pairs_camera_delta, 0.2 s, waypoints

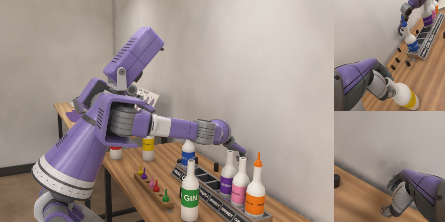R 351 276 1571, -1 98 22, 93 -7 36, 52, tips 15 13 124, 24 80 125, 6 80 125, -10 40 66. L -111 75 1835, -2 98 22, -100 -3 6, 20, tips 15 -30 124, 24 -64 125, 6 -65 125, -10 -42 57. Base. Camera 703, 2 -98 -22

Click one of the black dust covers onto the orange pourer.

R: position x=+7 y=+2 z=-19 rotation rx=-0.3 ry=+8.7 rz=+2.4 grip=+1 thumb thumb_x=+0 thumb_y=+0 thumb_z=+0 index index_x=+0 index_y=+0 index_z=+0 middle middle_x=+0 middle_y=+0 middle_z=+0 ring ring_x=+0 ring_y=+0 ring_z=+0 | L: position x=+0 y=+0 z=+0 grip=-15 thumb thumb_x=+2 thumb_y=-14 thumb_z=-4 index index_x=-1 index_y=+8 index_z=-2 middle middle_x=+0 middle_y=+6 middle_z=-2 ring ring_x=+0 ring_y=-1 ring_z=-1
